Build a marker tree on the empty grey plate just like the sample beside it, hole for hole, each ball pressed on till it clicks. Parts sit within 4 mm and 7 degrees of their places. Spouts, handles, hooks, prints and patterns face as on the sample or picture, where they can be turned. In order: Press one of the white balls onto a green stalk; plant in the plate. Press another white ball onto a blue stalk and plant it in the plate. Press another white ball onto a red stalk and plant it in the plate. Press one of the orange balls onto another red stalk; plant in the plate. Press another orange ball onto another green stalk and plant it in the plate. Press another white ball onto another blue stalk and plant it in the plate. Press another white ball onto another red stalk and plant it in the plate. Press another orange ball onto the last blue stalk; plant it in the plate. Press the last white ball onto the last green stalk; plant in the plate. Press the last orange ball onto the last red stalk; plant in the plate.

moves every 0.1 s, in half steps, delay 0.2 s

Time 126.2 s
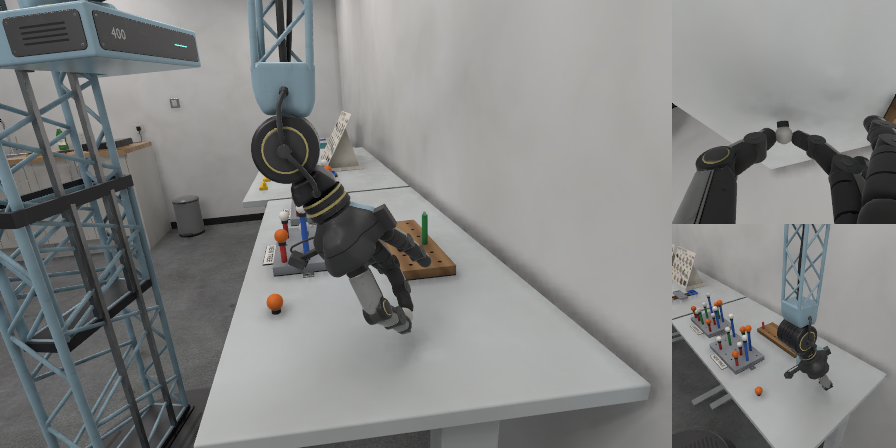C519 R518576371551586499527485595018t500478676i530608669m500520678r470608669e484400381

R494512502492508471500
R494512502493510473500
R496512501493510473500
R496514501492510471500
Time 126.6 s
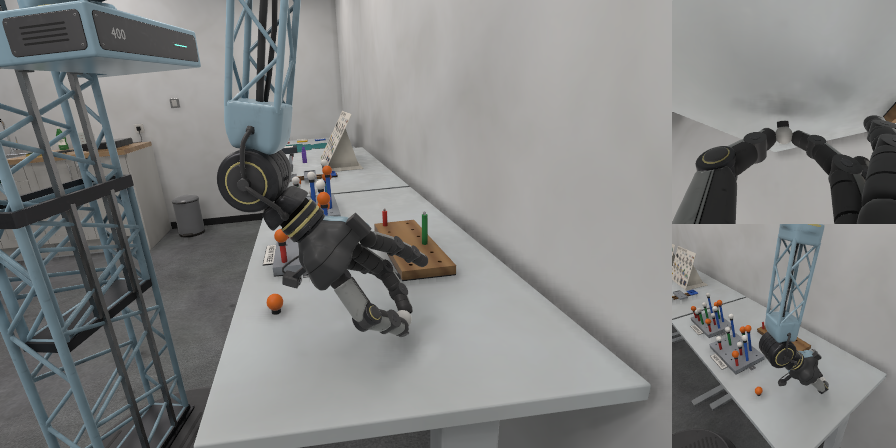C519 R517578371567574492529484594018t500478676i530608669m500520678r470608669e487410380

R496514501492508471500
R497516503493508475500
R497516503494506479500
R498512501496504486500
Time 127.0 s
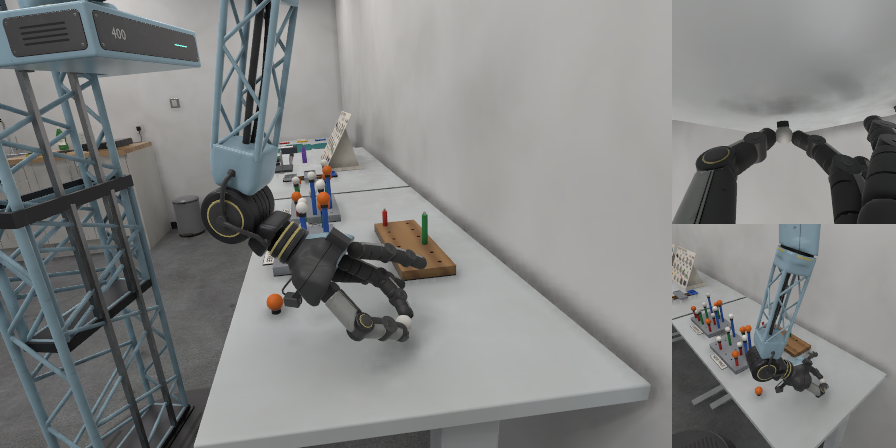C519 R517580371579559483533483593018t500478676i530608669m500520678r470608669e487424377

R500504500m500494499
hold
Ri500501500r500501499
hold
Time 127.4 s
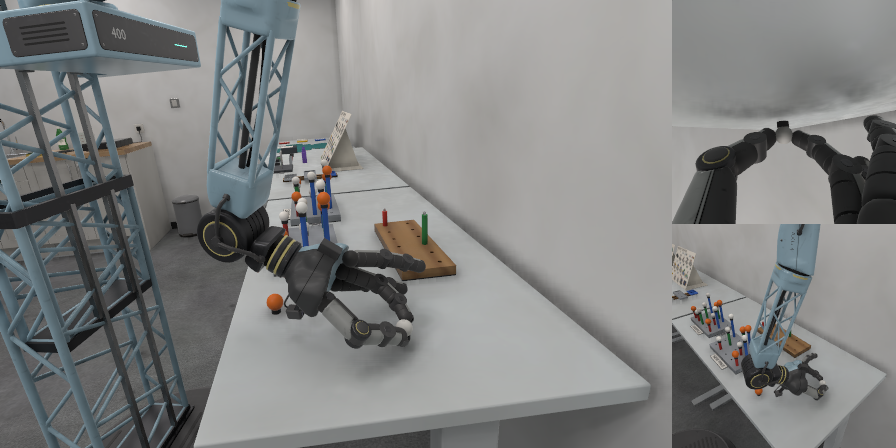C519 R516582371583552480534482592019t500478676i530608669m500520678r470608669e486433375

R501506502496500507500
R501512504493500512500i500501499m500494498r500502499
R504512505494500508500
R501512502
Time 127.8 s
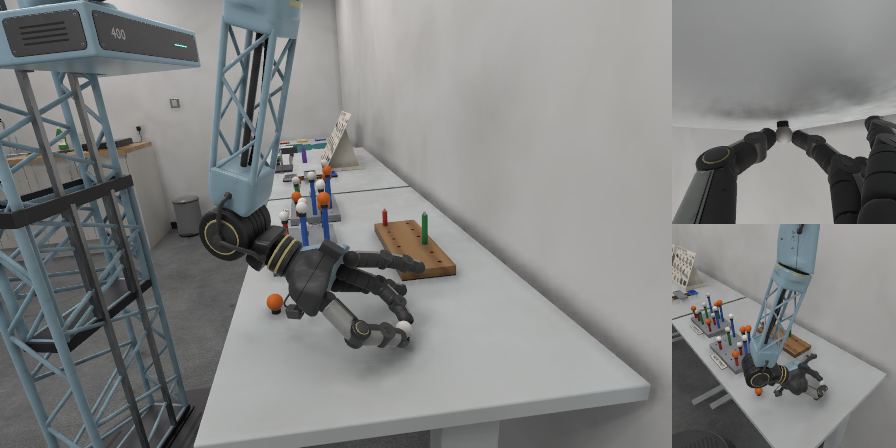C519 R516582372581555479534485593019t500478676i530609669m500520679r470609668e486433376

R499510498
R499506498
R500504500
R499504502501500502500
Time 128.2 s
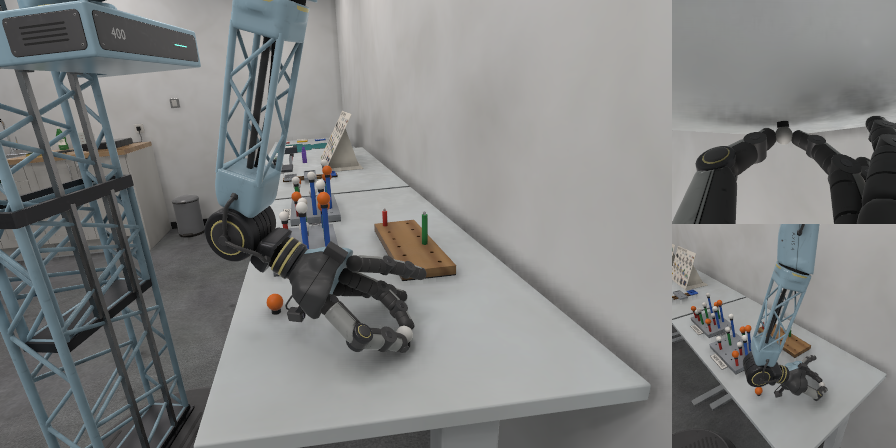C519 R517585372580556478534487593018t500478676i530610668m500520679r470611667e488434378

hold
hold
R500502500t500503499m500495499
Rt500501500m500498500
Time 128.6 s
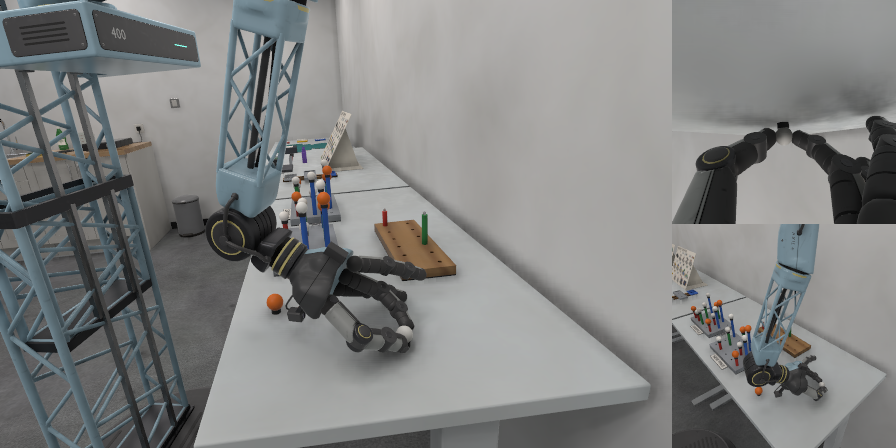C519 R517585372580556478534487593019t500478676i530610668m500520679r470611667e488434378

Rt500499500m500501500
hold
Rt500499500m500501500
Rt500498500
Rt500496500m500503500
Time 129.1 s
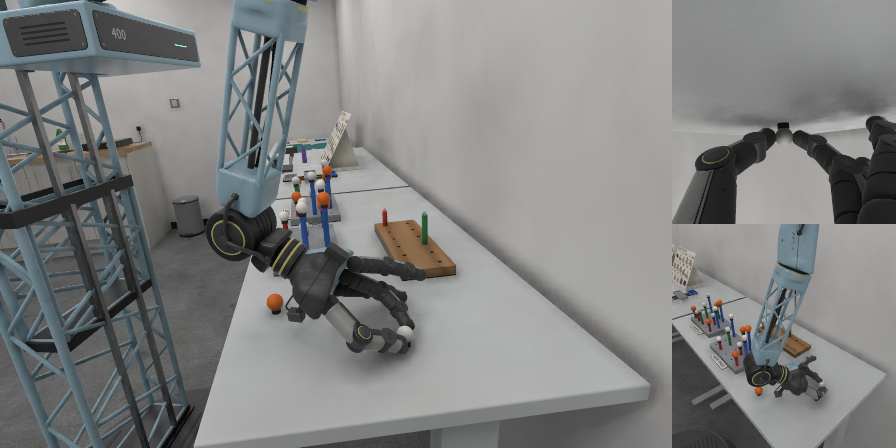C519 R517585372580556478534487593021t500477676i530610668m500521679r470611667e488434378

Rt500493499i500505497m500507499r500505497
Ri500509494r500509494
Rt500496500i500511492r500510492
Rt500498500i500509493m500502500r500508493
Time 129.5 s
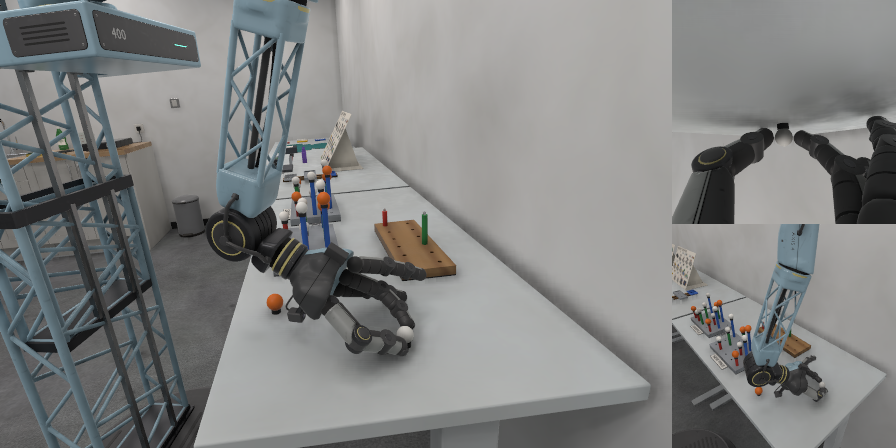C519 R517585372580557478534487593029t500473676i530612666m500525678r470613666e488434378

Ri500506495r500506495
Ri500504497
Rr500502498
Ri500501499
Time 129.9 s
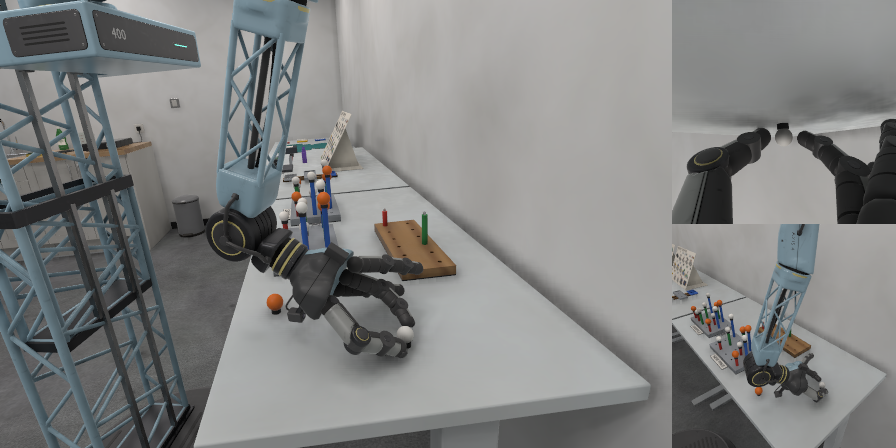C519 R517585372580557478534487593035t500470676i530623658m500528678r470624657e488434378

hold
hold
R500486500501500504500i500501499
R500472500503500510500r500501500
R502466499504498522500
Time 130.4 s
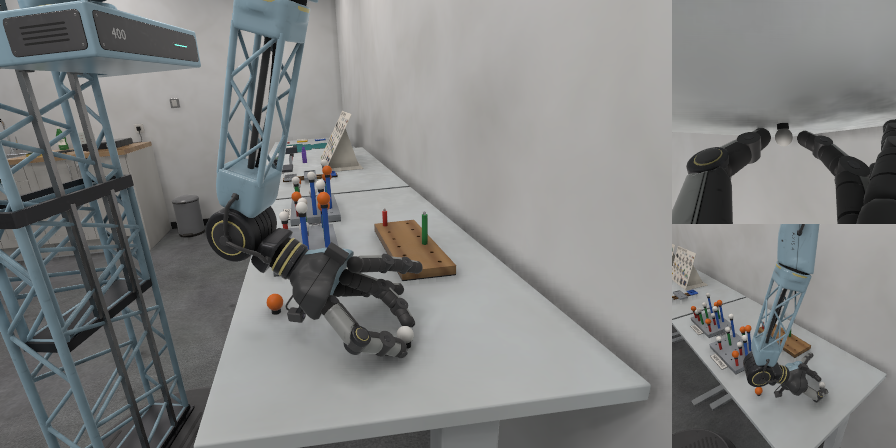C519 R517585372580557478534487593035t500470676i530624657m500528678r470624657e488434378

R504472499506496529500
R506474498509498533500e503404526
R506476498510498537500e496406524
R504476499510498537500
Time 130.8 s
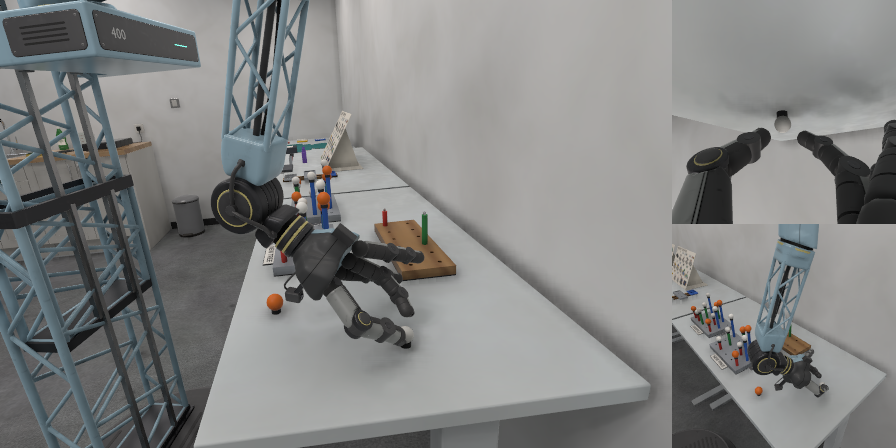C519 R517580372572567481535489593035t500470676i530625657m500528678r470625656e490420382

R506478500510498537500
R506480500510498537500
R508480498510496537500
R508480498509496535500
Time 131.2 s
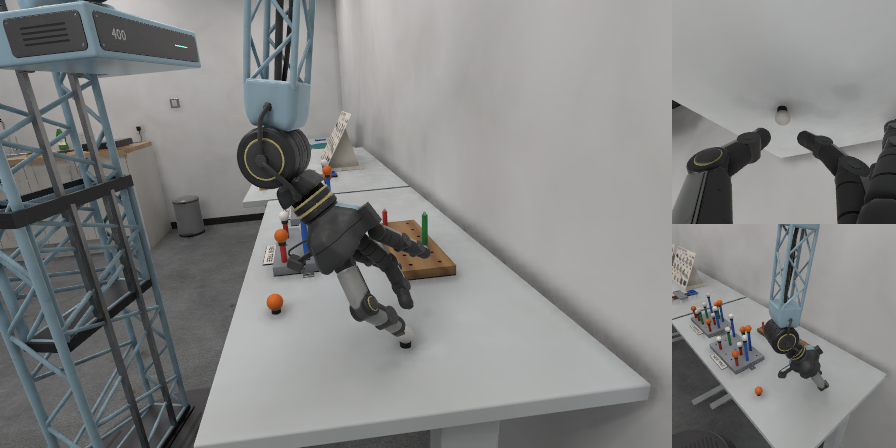C519 R517575372553584487536492593035t500470676i530625657m500528678r470625657e489402387

R510480497508498535500
R512482497508498537500
R514488496510498537500
R512500492509498535500
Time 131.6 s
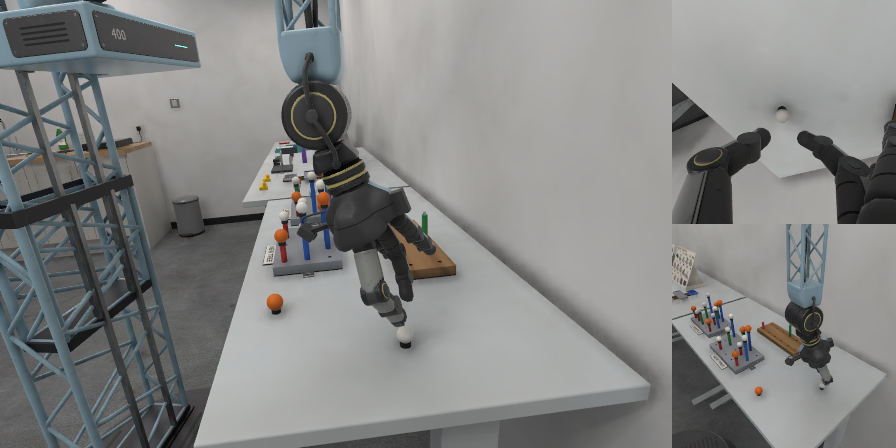C519 R518571372530595493535495593035t500470676i530625657m500528678r470625657e485391387

R509512494509498535500
R508520498508498531500
R506520500507498525500
R502514499504498515500
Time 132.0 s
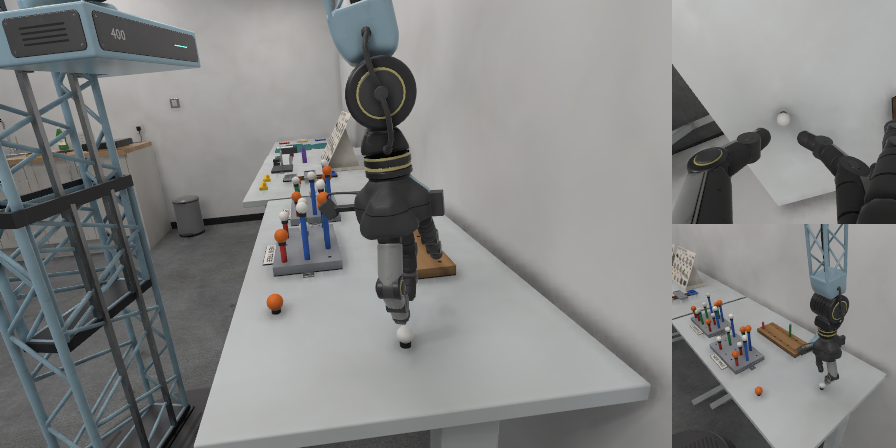C519 R520571371505600499534499594035t500470676i530625657m500528678r470625657e480392379

R500506500502500506500
R500500500
hold
R500502500t500502500m500498500
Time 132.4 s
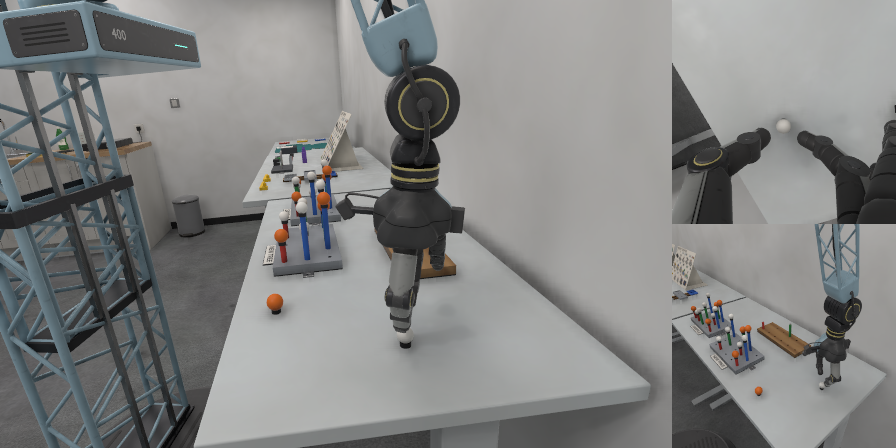C519 R520574371493600503533500594035t500470676i530625657m500528678r470625657e480399376

R500510500t500503499i500499501m500495498r500499500
R499520498t500511497i500495505m500483495r500497503
R499528498t500502499i500500501m500496499r500500499
R499530498t500509498i500496503m500488497r500499500
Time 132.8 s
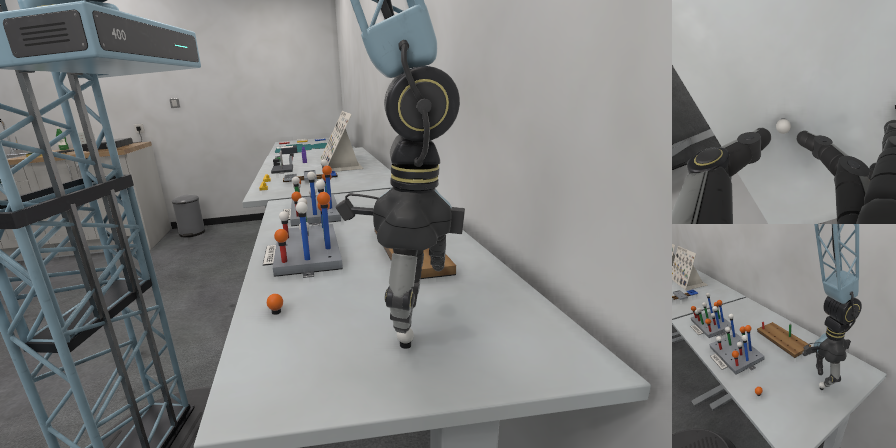C519 R520575371493600503534500594033t500471676i530625657m500527678r470624657e481399376

R500526500t500496502i500502498m500508503r500503497
R498522501i500503497
R500514500i500503497
R500506500i500505496
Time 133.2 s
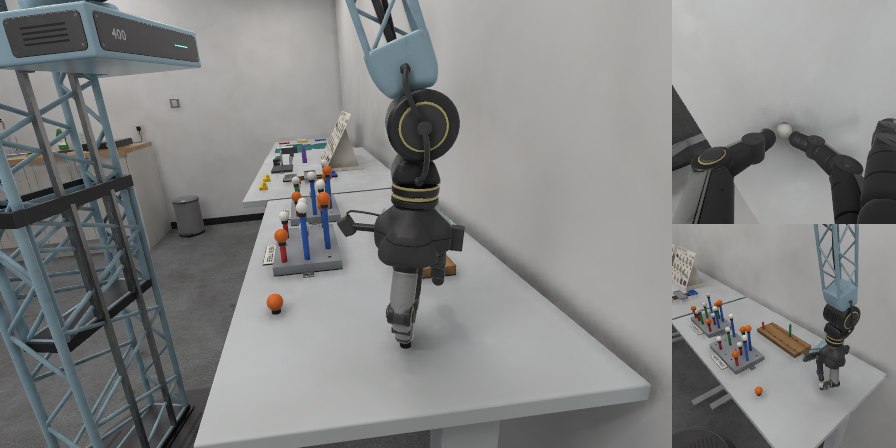C519 R520581370493600503534500594016t500477674i530619662m500516675r470622659e482405375

Ri500505496m500502500
Rt500499500i500503497
Ri500504497
hold
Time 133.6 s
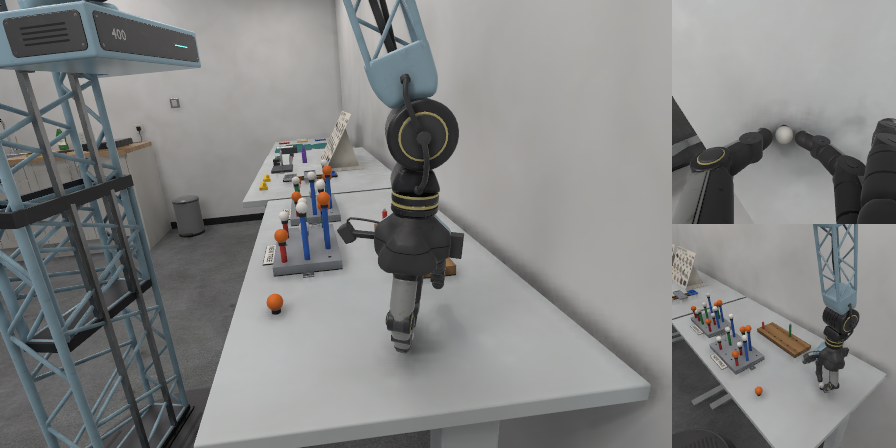C519 R520583370493600503534500594029t500472676i530621660m500525678r470625657e483406375

R500502500t500502500m500499500
Rt500505500m500495500
R500502500
Rt500505500m500495500
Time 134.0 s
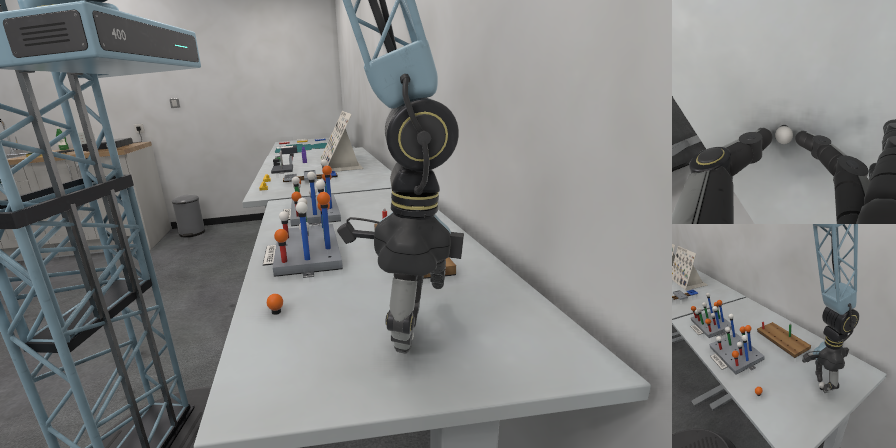C519 R520583370493600503534500594031t500472676i530624657m500526678r470625657e483406375

Rt500505500m500495500
Rt500505500m500495500
R501498502t500507497i500499501m500489496r500499501
R503484512t500522490i500494505m500467484r500494505
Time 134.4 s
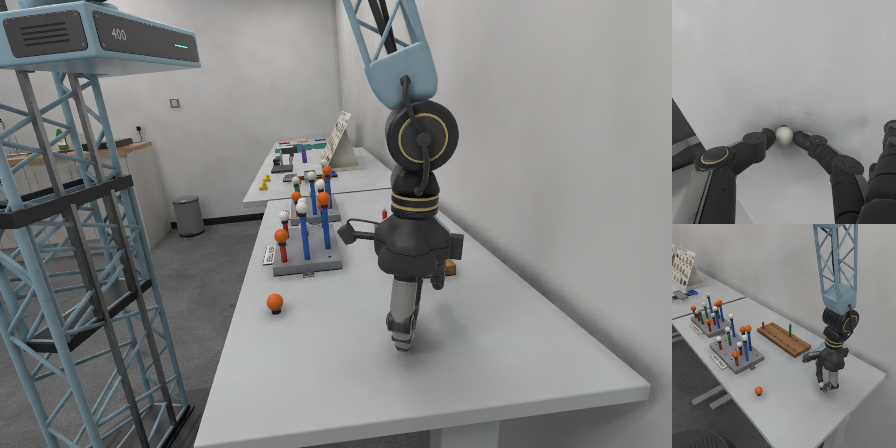C519 R520583370493600503534500594021t500477676i530624657m500521678r470625657e483407375

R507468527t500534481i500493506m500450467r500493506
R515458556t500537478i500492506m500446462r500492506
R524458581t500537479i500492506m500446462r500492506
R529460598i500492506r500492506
